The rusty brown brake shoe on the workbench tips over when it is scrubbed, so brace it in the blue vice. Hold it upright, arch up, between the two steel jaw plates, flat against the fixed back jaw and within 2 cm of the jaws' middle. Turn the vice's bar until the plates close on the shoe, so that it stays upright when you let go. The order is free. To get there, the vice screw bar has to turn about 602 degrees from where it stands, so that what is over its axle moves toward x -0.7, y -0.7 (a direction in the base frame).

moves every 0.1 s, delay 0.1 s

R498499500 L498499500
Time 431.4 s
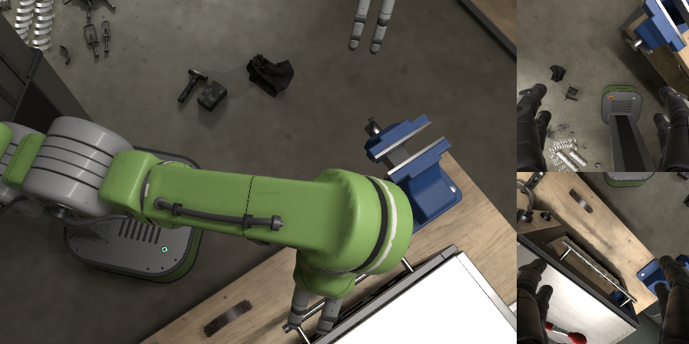C571 R520657270500600500521500598126t518426647i518574647m482574647r482426647e451622293 L551672385500600500479500402126t518574647i518426647m482426647r482574647e479636397

R498501500498498500500t500506500i500494500m500494500r500506500 L499500500500500498500
R498504499494495499500t500512500i500489500m500489500r500511500 L500502499500500496500
R498508499490492499500i500489500m500489500r500511500e500507504 L501504498500499494500e495514498
R496510499486490499500t500509499i500489499m500489499r500511499e499503506 L501505496500499491500e492516498
R495510499484489498500t500506500i500489500m500489500r500511500e494503508 L502505495500499489500e489519498
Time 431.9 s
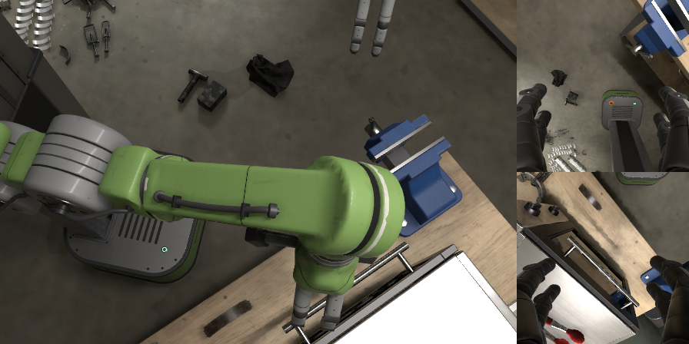C571 R520660269501600490513509599109t518438647i518563647m482562647r482437647e450625295 L552673384506600500480501402126t518574647i518426647m482426647r482574647e477639396

R494510499484488498500t500505500i500489500m500489500r500511500e491505509 L503506495500499488500e488521497
R494510499484488498500t500506500i500488500m500488500r500512500e495504507 L503506495500499488500e487520498
R494511498483487498500t500507500i500489500m500489500r500511500 L503508494500499487500
R492511498482487497500t500508500i500489500m500489500r500511500 L503507494500499487500
R490511498483487498500t500508500i500488500m500488500r500512500 L502506494500499487500
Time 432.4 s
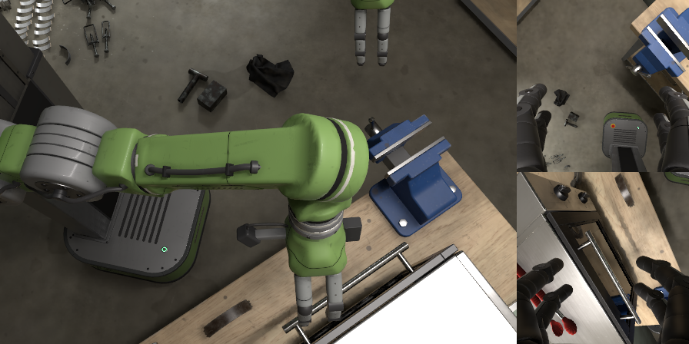C571 R519665267508593464493537593082t518447647i518546647m482546647r482454647e444633301 L555677381527596501482506402126t518574647i518426647m482426647r482574647e470650395

R492510498484488500500t500508500i500488500m500488500r500512500 L502506495499499487500
R492511498484488500500t500509500i500489500m500489500r500511500 L502507495499499487500
R493511498483488500500t500509500i500495500m500495500r500505500 L502507495499499487500
R493512498483488499500t500510500i500496500m500496500r500504500 L502507495499499487500
R493511497484488499500t500504500 L502507495499499488500
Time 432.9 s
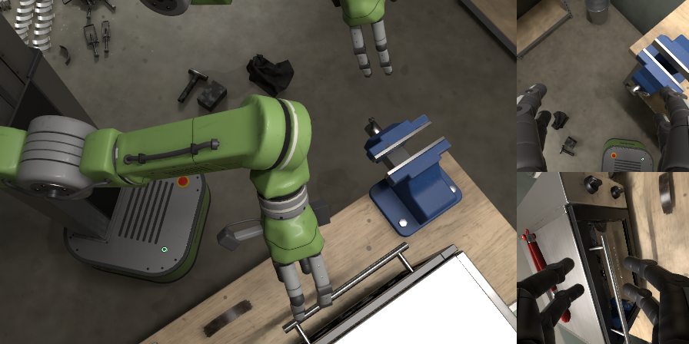C571 R515670266519578441474562574055t518461647i518532647m482532647r482468647e433649307 L557680378548587500485508401126t518574647i518426647m482426647r482574647e462662395

R492511497484488500500t500508499i500485497m500485497r500515497 L502506495499499488500
R492510497484489500500t500502500i500499500m500499500r500501500 L502506495499499487500
R492511497484488499500t500505500 L502506495499500487500
R492510497484488499500 L501506496499500487500
R492511497484488499500 L501507496499499487500
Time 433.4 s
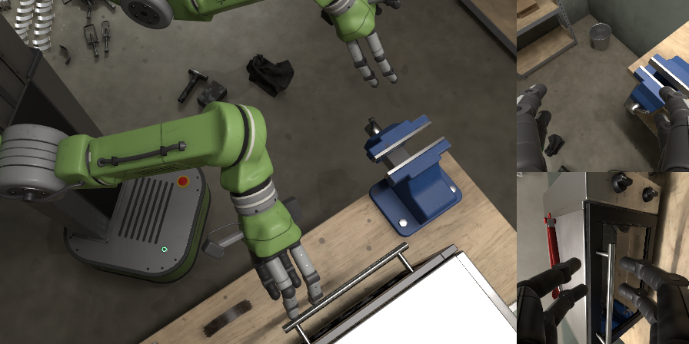C571 R512675263535559427462580547044t518468647i518528647m482528647r482472647e419660309 L559683376566575499489509401126t518574647i518426647m482426647r482574647e454672396

R492510497484488499500 L501507495499499487500
R492510497483488499500 L501506496499500487500
R492510497483488499500 L501505496498500487500
R492511496484488499500 L500506497498500487500
R492510495484488499500 L500505497498500488500
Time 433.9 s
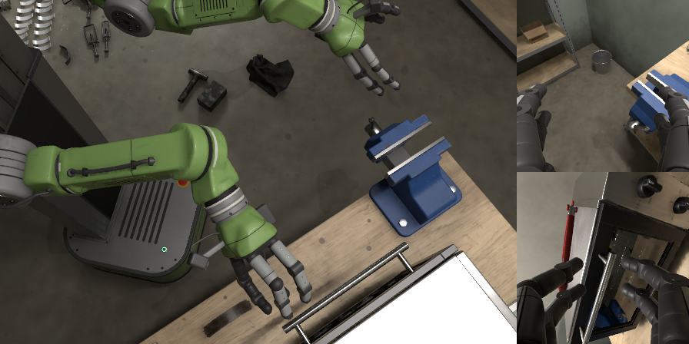C571 R509680262552537423456589513044t518470647i518530647m482530647r482470647e402669310 L561686373581558498492509401126t518574647i518426647m482426647r482574647e444681398

R491509496484487499500 L500506497498500488500
R491509497484487499500 L501505497498501488500
R491509496484488498500 L500506497499501488500
R492508496484488498500 L500505498498501488500
R492508497485488499500 L500505498498501488500
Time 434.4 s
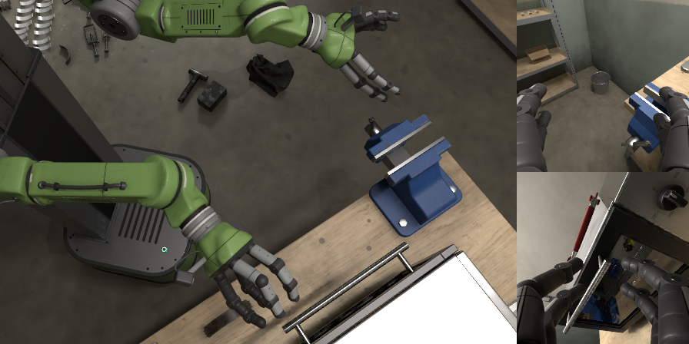C571 R506684260568515429458588479044t518470647i518530647m482530647r482470647e387674310 L561689372591540496493507401126t518574647i518426647m482426647r482574647e436686400

R492507497485488499500 L500505498498501488500
R492505497486488498500 L499505498498502488500
R492505498487489499500 L499504499498502488500
R493504499488490499500 L499504500498503489500
R495503500492493500500 L499503499498503492500
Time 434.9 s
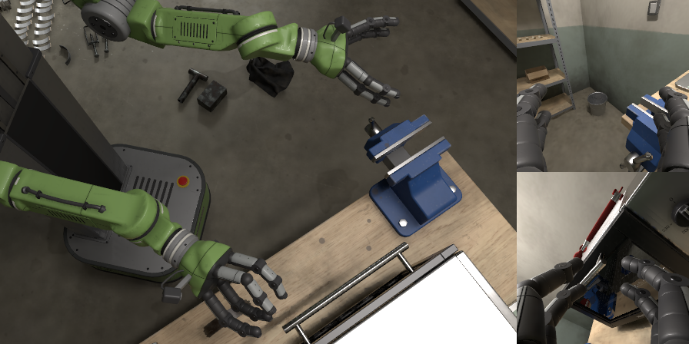C571 R503687259582498443467580450044t518470647i518530647m482530647r482470647e378679315 L562691370598520492491505401126t518574647i518426647m482426647r482574647e430691402

hold
R499499500
hold
hold
hold
R498500500498499500500 L498500501500500498500
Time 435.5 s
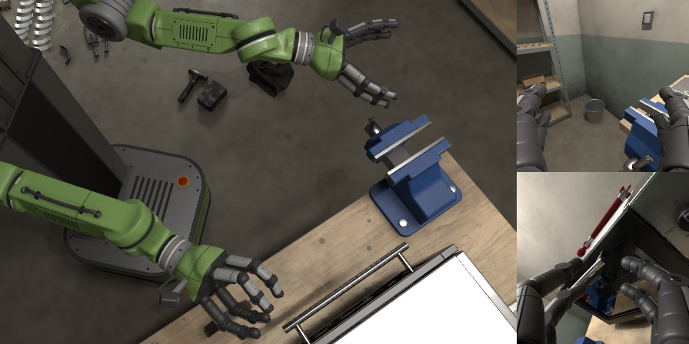C571 R502688259584496447469577445044t518470647i518530647m482530647r482470647e377682317 L562691370598516490489504401126t518574647i518426647m482426647r482574647e429692403

R499499500500500500500 L499499500500500500500
L499499500
hold
hold
hold
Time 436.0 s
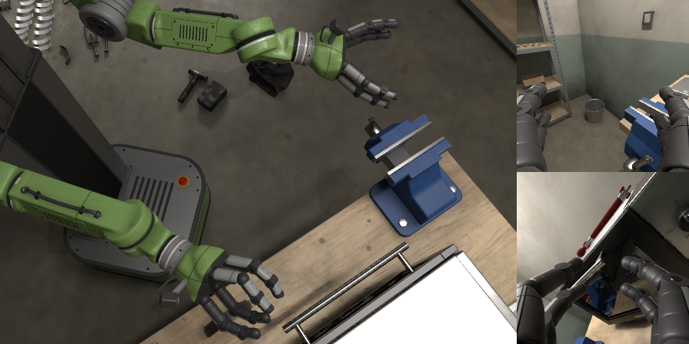C571 R502688258584496447469577445044t518470647i518530647m482530647r482470647e377682317 L562691370598516490489504401126t518574647i518426647m482426647r482574647e429692403

R499501502
R503508506497497501500 L499500501499500498500
R509515511494493503500 L498501501499501496500
R516518513491490504500 L498502500499503494500
R521517513489488506500 L497502499499504492500
R524514511488487508500 L497504499498504492500
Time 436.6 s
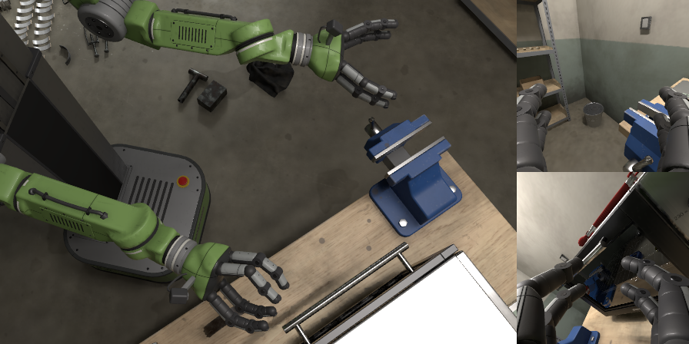C571 R506693262589495454471572436044t518470647i518530647m482530647r482470647e378687317 L562691370599511488488504401126t518574647i518426647m482426647r482574647e428693403

R524511510488487509500 L497503499498505493500
R521508508488487510500 L497502500498506494500
R518507505489486511500 L496503500498506494500
R513506502491486511500 L496503500499507495500
R509504499492486511500 L497501501499508496500
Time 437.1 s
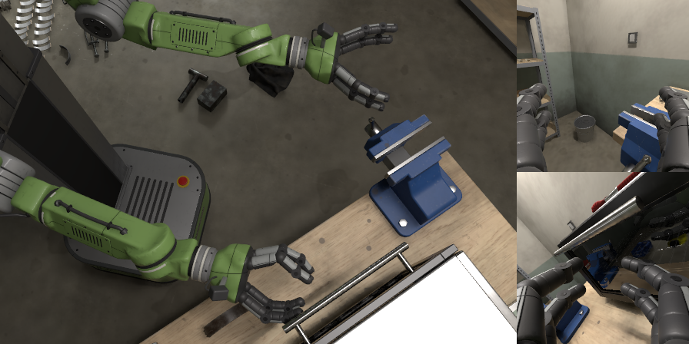C571 R519699268597502476478552417044t518470647i518530647m482530647r482470647e387695315 L560693369598499479479502402126t518574647i518426647m482426647r482574647e425694404

R503503497493485511500 L497499503499507496500
R497502496494485511500 L496499502499508497500
R491502495493485510500 L497499500500509499500
R486502493493485509500 L497500500500510500500
R480502492492485508500 L497500501501511501500
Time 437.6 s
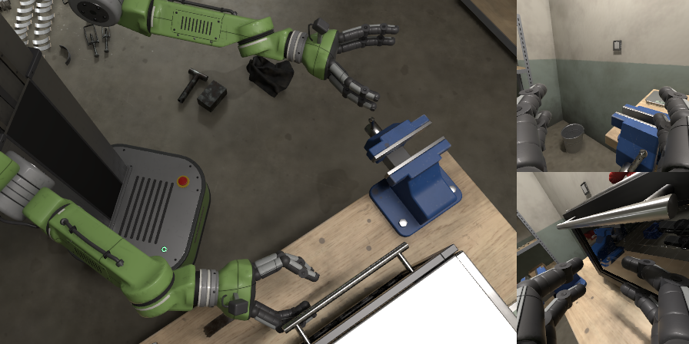C571 R520701267598519500493537408044t518470647i518530647m482530647r482470647e396695312 L559694369594493465466502406126t518574647i518426647m482426647r482574647e426681405

R475501491491484507500 L497500501501511502500
R471501490490484506500 L497500501502511503500
R469500490490484506500 L497499501502512504500
R467500490490484506500 L497499502503512505500
R467500490490483506500 L497499502503512505500
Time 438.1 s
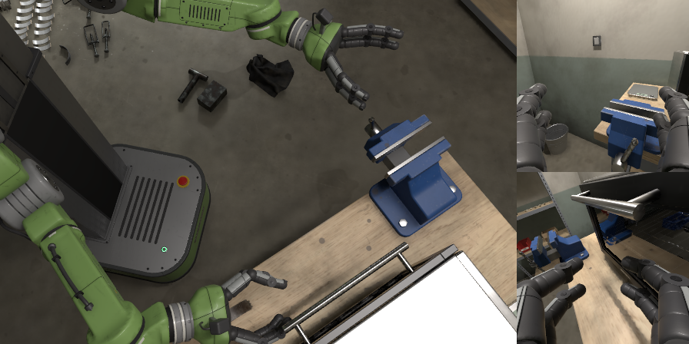C571 R507702262592532522515522404044t518470647i518530647m482530647r482470647e400694308 L558694369585498448448503415126t518574647i518426647m482426647r482574647e431673405

R467500490490483506500 L497500501504512506500
R467501490490483505500 L497499501504512506500
R467500490489483504500 L497499502504511507500e513494504
R468500490490484504500 L497499502504510506500
R472499491491486504500 L497499502504508505500e510499503
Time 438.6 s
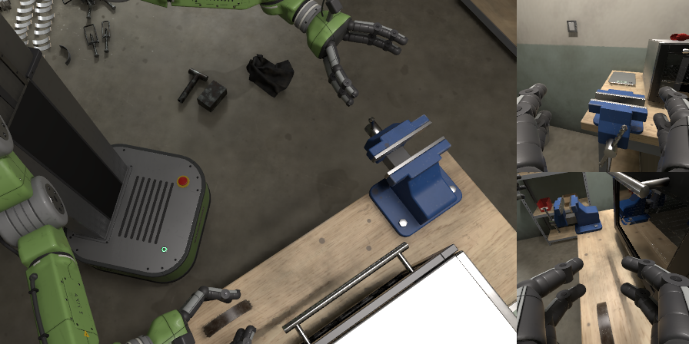C571 R489703257580545539541507409044t518470647i518530647m482530647r482470647e404692299 L556695369572510431431501428126t518574647i518426647m482426647r482574647e437667407

R479500494493489503500 L497499501503506504500
R488500497496493502500 L498499501502504503500
hold
hold
hold
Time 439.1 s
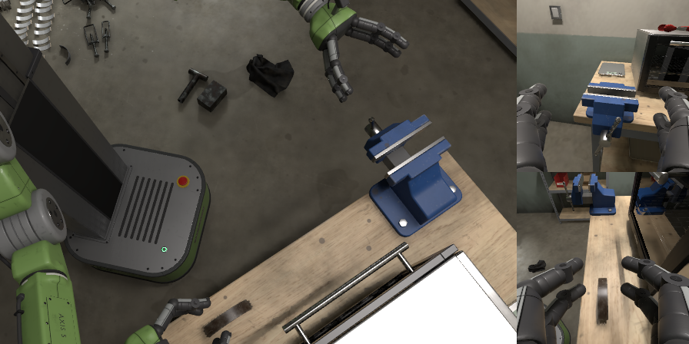C571 R480704254571553546554500416044t518470647i518530647m482530647r482470647e406690294 L555695369564518425424500435126t518574647i518426647m482426647r482574647e440666408

hold
R499499501
R498498502 L498498501
hold
hold
hold
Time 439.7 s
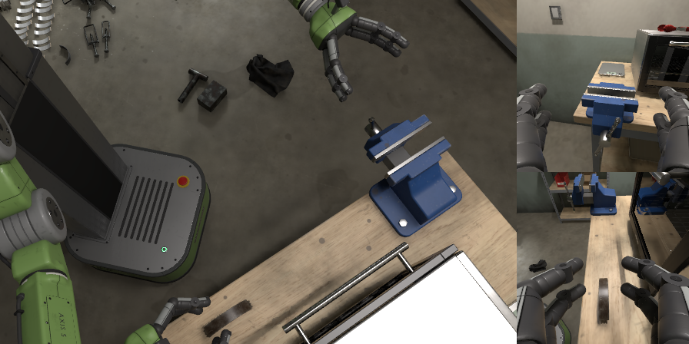C571 R480703255571553546555500416044t518470647i518530647m482530647r482470647e406690294 L555694369564518425424500435126t518574647i518426647m482426647r482574647e440666408

R500500501e500503500
R500505501e500509499 L499504501e499507500
R499512501e500516499 L499513501e500515500
R499520501e500522500 L499520500e500522500
R499523501e500525500 L499523500e500525500
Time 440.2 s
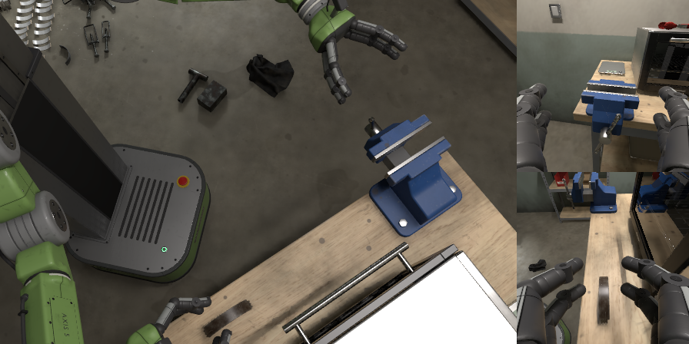C571 R480707255571553546555500416044t518470647i518530647m482530647r482470647e406693294 L555698369564518425424500435126t518574647i518426647m482426647r482574647e440669408

R499523501e500524500 L499523501e500524500
R499517500e500518499 L499518501e500518500
R499509500e500509499 L499509501
Re500502499
hold
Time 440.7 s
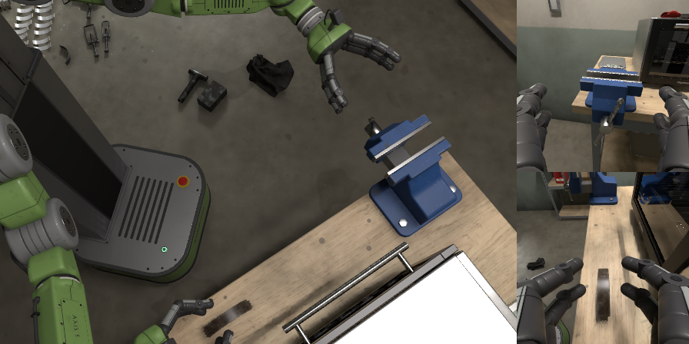C571 R480716255571553546555500416044t518470647i518530647m482530647r482470647e406703294 L555707369564518425424500435126t518574647i518426647m482426647r482574647e440679408

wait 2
Lt500497502i500502501m500502501r500498501
Lt500473509i500508504m500508504r500492504
L499499500t500440509i500530509m500530509r500470509
Lt500414496i500553509m500553509r500447509
Lt500410475i500554505m500554505r500446505
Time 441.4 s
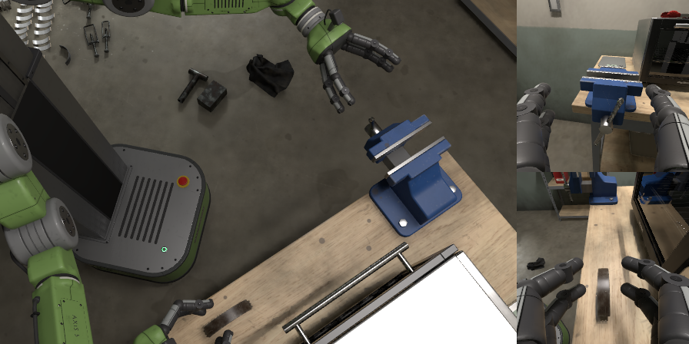C571 R480716255571553546555500416044t518470647i518530647m482530647r482470647e406703294 L555707369564518425424500435098t518549655i518434650m482434650r482566650e440679408

R499499501 Lt500440474i500537501m500537501r500463501
Lt500471482i500517499m500517499r500483499
Lt500487491i500518498m500506499r500494499
Lt496492493i500523494m500507495r500493495
Lt491506500i500526479m500508480r500492480
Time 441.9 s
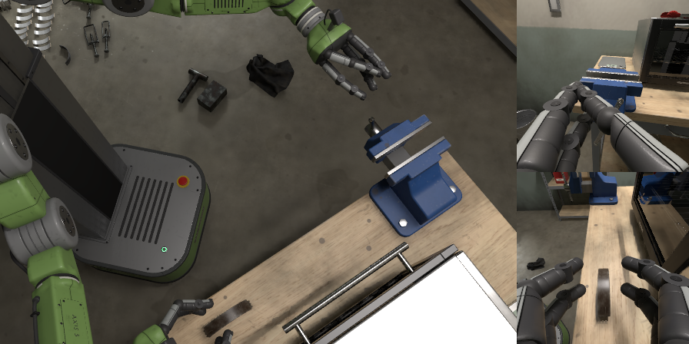C571 R480716255571553546555500416044t518470647i518530647m482530647r482470647e406703294 L555707369564518425424500435000t518476643i518467657m482486656r482514656e440679408

Lt485518502i500523461m500507462r500493462
Lt486523503i500515456m500498461r500502461
Lt492516502m500496472r500504472
Lt496510500i500498486m500496485r500504485
Lt498503499i500497497m500499494r500501493
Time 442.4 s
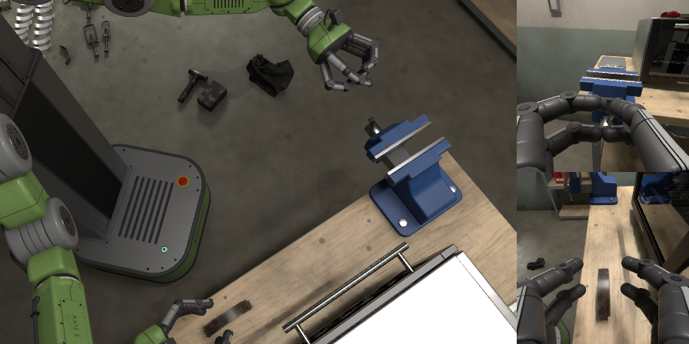C571 R480716255571553546555500416044t518470647i518530647m482530647r482470647e406703294 L555707369564518425424500435000t502498646i518490615m482492615r482508615e440679408

Lt498502500i500499497m500498496r500502496
R500502501i500499500m500499500r500501500 Lt499499500i500500497
R503507503t500505499i500492498m500492498r500508498
R506513505t500501500i500498500m500498500r500502500 Lm500499500r500501500
R508519506500501500500t500504499i500494499m500494499r500506499 Lt500499500i500501499
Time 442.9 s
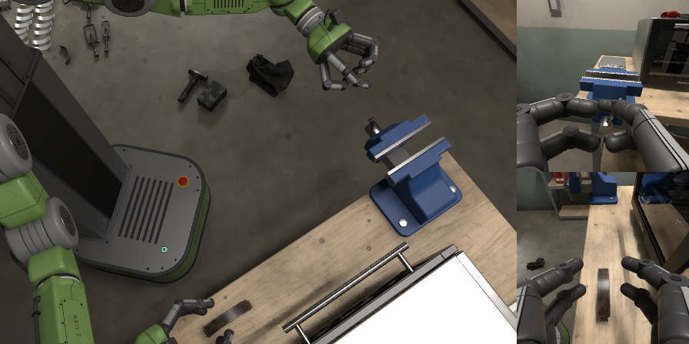C571 R481717255571553546555500416042t518471646i518529647m482529647r482471647e406703294 L555707369564518425424500435000t500500646i518488609m482489608r482511608e440679408

R508521507t500500501i500501501m500501501r500499501
R508520507
R507517506 Lt500500501
R506515505
R505512505i500501500m500501500r500499500
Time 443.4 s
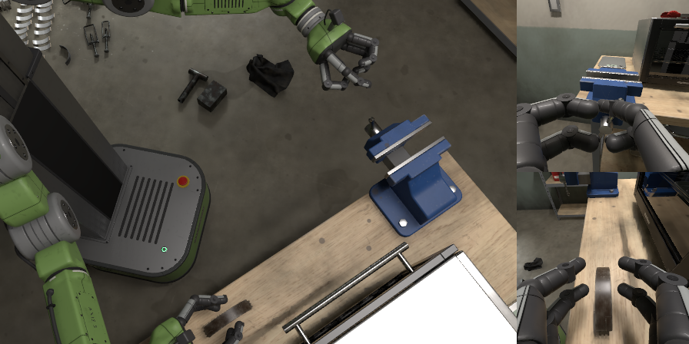C571 R485727258571553546554500416037t518473647i518526647m482526647r482474647e405705297 L555707369564518425424500435000t500500646i518489608m482489608r482511608e440679408

R502507503
hold
hold
hold
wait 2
R499499500
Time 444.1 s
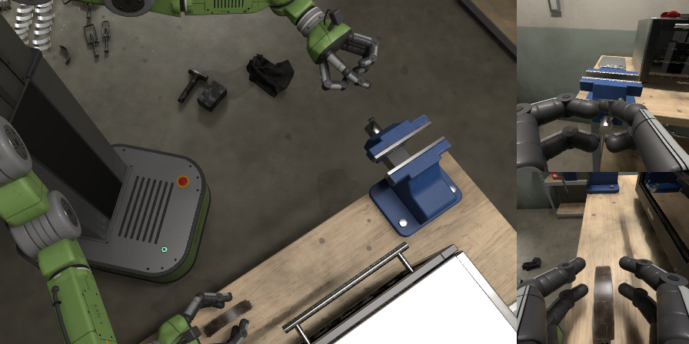C571 R487731259571553546554500416038t518473647i518527647m482527647r482473647e405706298 L555707369564518425424500435000t500500647i518489608m482489608r482511608e440679408

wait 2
Rt500503500i500498500m500498500r500502500
Rt500506500i500495500m500495500r500505500
Rt500506500
Rt500506500i500495500m500495500r500505500
Rt500506500i500495500m500495500r500505500
Rt500506500i500495500m500495500r500505500
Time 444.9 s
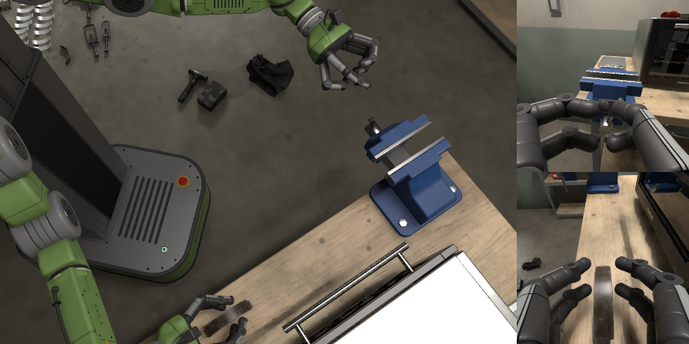C571 R487731259571553546554500416026t518480647i518522647m482522647r482478647e405706298 L555707369564518425424500435000t500500647i518489608m482489608r482511608e440679408

Rt500506500i500495500m500495500r500505500
Rt500506500i500494500m500494500r500505500
Rt500506500i500494500m500494500r500505500
Rt500506500i500494500m500494500r500506500
Rt500506500i500494500m500494500r500506500
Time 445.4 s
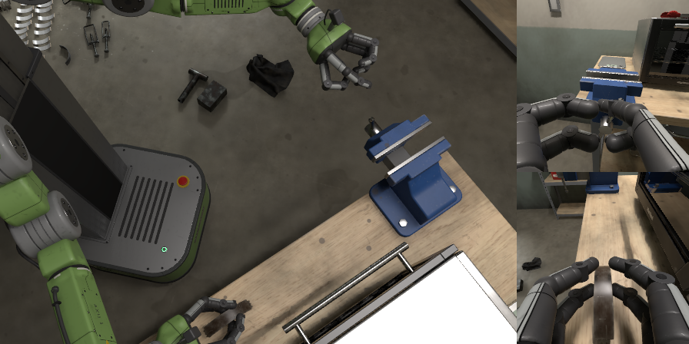C571 R487731259571553546554500416009t518489647i518514647m482514647r482485647e405706298 L555707369564518425424500435000t500500647i518489608m482489608r482511608e440679408

Rt500506500i500494500m500494500r500506500
R499499500i500494500m500494500r500506500
R500492501i500494500m500494500r500506500
R502484502t500504498i500495498m500495498r500505498
R503475504t500509496i500489494m500488494r500512494
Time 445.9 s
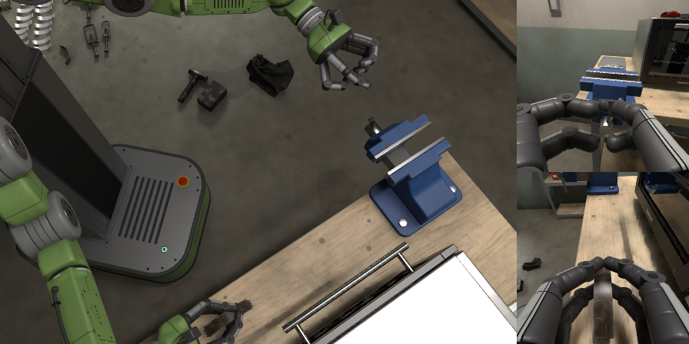C571 R487729259571553546554500416000t518495648i518508648m482509648r482491648e405706298 L555707369564518425424500435000t500500647i518489608m482489608r482511608e440679408

R503470505t500505497i500495496m500494496r500506496
R503471504t500504498i500495497
R503475503
R501484502t500503498i500495498
R500493501
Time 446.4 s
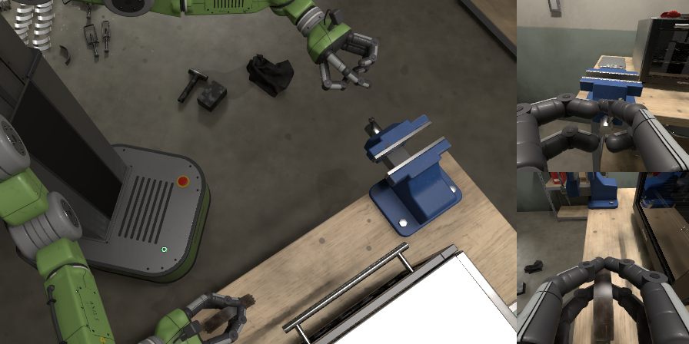C571 R489716261571553545554500416000t518496647i518508646m482508647r482491647e406704297 L555707369564518425424500435000t500500647i518489608m482489608r482511608e440679408

hold
Rt500503499i500496498
R499499501
R507496507501499500500
R517492515
R528489524502498499500t500502498
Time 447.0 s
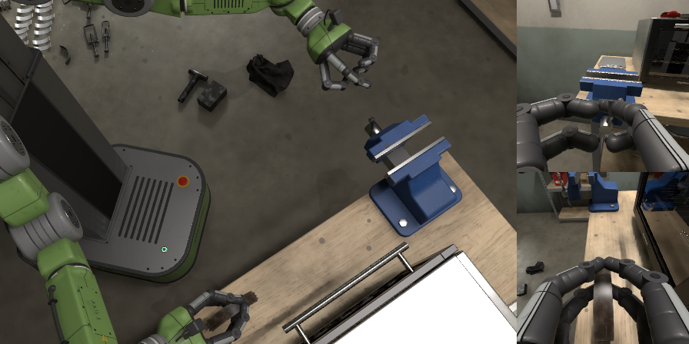C571 R491714263571553547555501416000t518496646i518508646m482508647r482491646e407703296 L555707369564518425424500435000t500500647i518489608m482489608r482511608e440679408

R536487530502498499500
R540487533502498499500
R541486535
R542486536502499499500
R541485536502499498500
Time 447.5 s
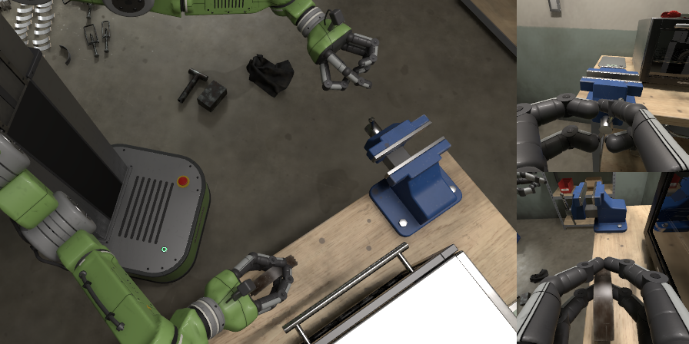C571 R511708279570551550557503418000t518495646i518508646m482508647r482491646e413702296 L555707369564518425424500435000t500500647i518489608m482489608r482511608e440679408

R541485536
R541485536501500498500
R541485536501500498500
R540486536501500498500
R540486537
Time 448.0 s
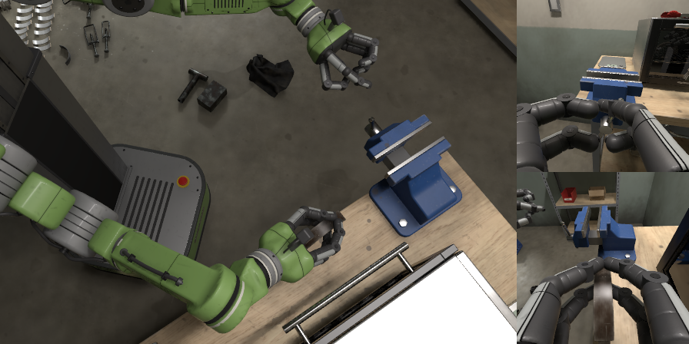C571 R533701297570548553559504419000t518495646i518508646m482508647r482491646e424700296 L555707369564518425424500435000t500500647i518489608m482489608r482511608e439679408

R540486537501501498500e529494505 Le501499500
R540485537
R540486536500501498500
R540488537500502498500
R540494538
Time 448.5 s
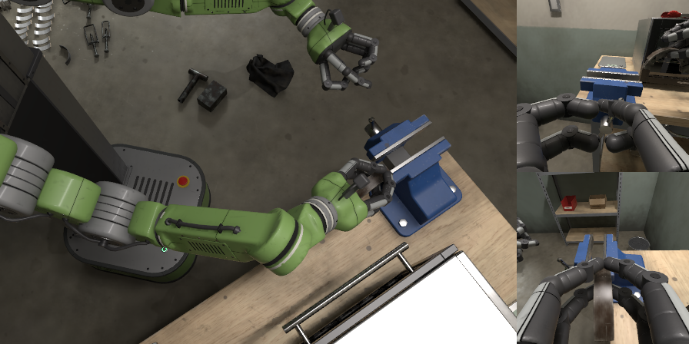C571 R555695316571546553558503419000t518495646i518508646m482508647r482491646e438695299 L555707369564518426424500435000t500500647i518489608m482489608r482511608e439679408

R539499538499503499500
R538501538497503500500
R533503533497503500500
R526501526
R514502515
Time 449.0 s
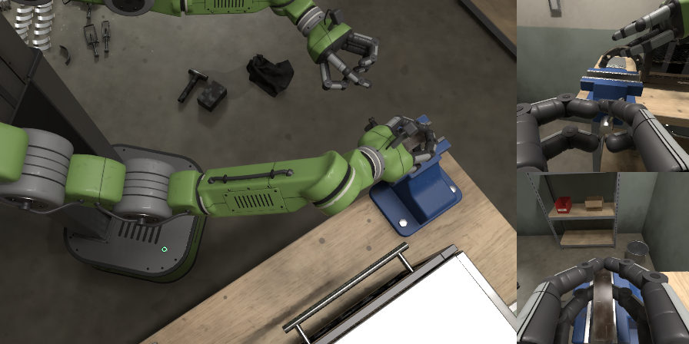C571 R574695335573548549555501417000t518495646i518508646m482508647r482491646e453687307 L555707369564518425424500435000t500500647i518489608m482489608r482511608e439679408

R505499505499501499500
R499499500
hold
Ri500497499
R499499499
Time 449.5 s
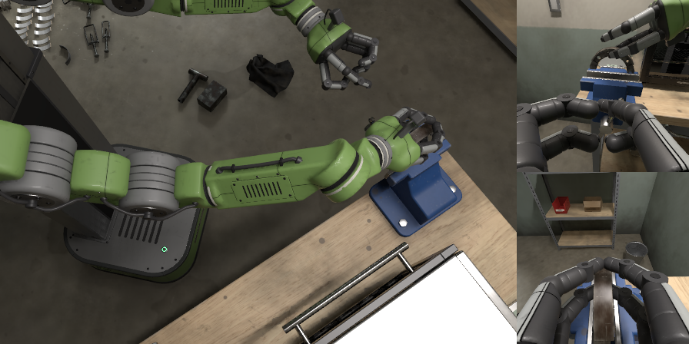C571 R577696338574547548555500416000t518495646i518508646m482508647r482491646e456685309 L555707369564518425424500435000t500500647i518489608m482489608r482511608e439679408

hold
R499499498
hold
R498499498
hold
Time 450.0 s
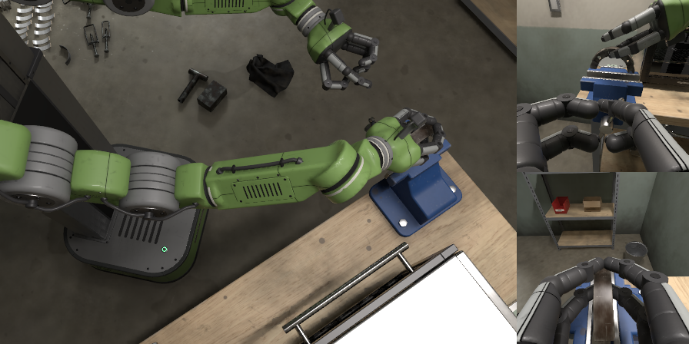C571 R577696337574547548555500416000t518495646i518508646m482508647r482491646e456685308 L555707369564518425424500435000t500500647i518489608m482489608r482511608e439679408

hold
R499499500
R499502500500500501500 L501502499
R500509501499500503500 L505509497
R500514501499500503500 L510518495
R500516501499500503500 L515524494500500499500
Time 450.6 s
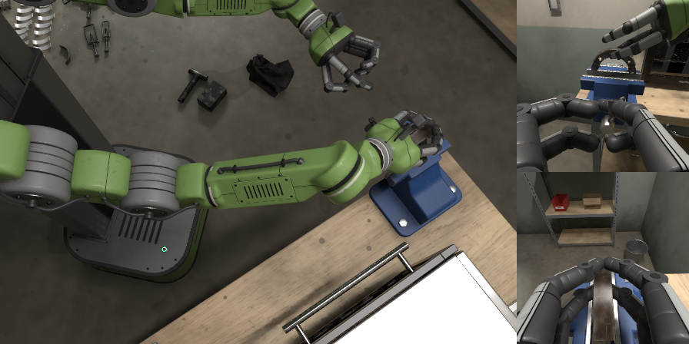C571 R577698337573550548555500416000t518495646i518508646m482508647r482491646e456685309 L557710368564518425424500435000t500500647i518489608m482489608r482511608e441680408

R499515500 L517525494
R499514500 L516523492
R499512499 L513517490
R499510497 L510509489
R499507496 L508503488
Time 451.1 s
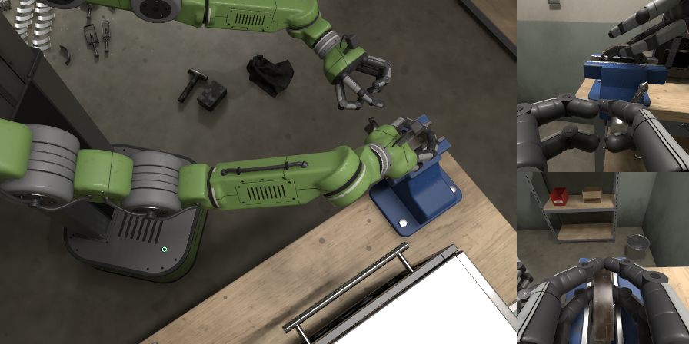C571 R578706338572551547555501416000t518495646i518508646m482508647r482491646e456686309 L565721364564517425424500435000t500500647i518489608m482489608r482511608e451684408

R499503497 L507499486
L506499488
L503499493
hold
hold
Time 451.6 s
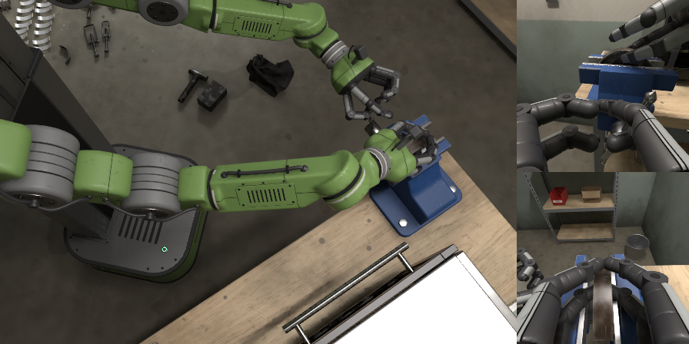C571 R578708337572551547555501416000t518495646i518508646m482508646r482491647e456686308 L569721359564517425424500435000t500500647i518489608m482489608r482511608e455684406

hold
hold
L491498495
L483497490
L476500485
L473506482
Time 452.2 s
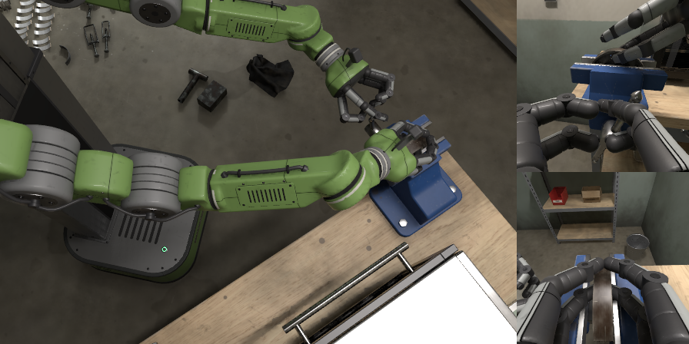C571 R578708337572551547555501416000t518495646i518508646m482508646r482491647e456686308 L565721357565517426424500435000t500499647i518489608m482489608r482511608e452684405

L471519479t500504501
L473530480t500505502
Re501498500 L482541485e498514496
R500499499 L493549492t499508503
L506551502500500501500t497510504
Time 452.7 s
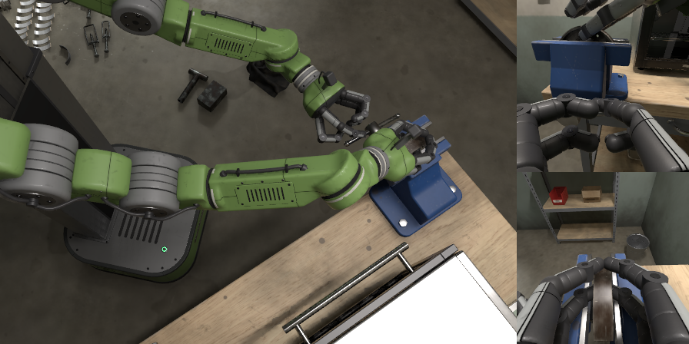C571 R577708337572551547555501416000t518495646i518508646m482508646r482491646e456686308 L554732350565516425424501435000t503493644i518489608m482489608r482511608e443689404

R501500500 L517547511t497510504
L530530521t497505501
R499500501r500506498 L535516526t497500499
L537497528t497498498
L536481526t497494497
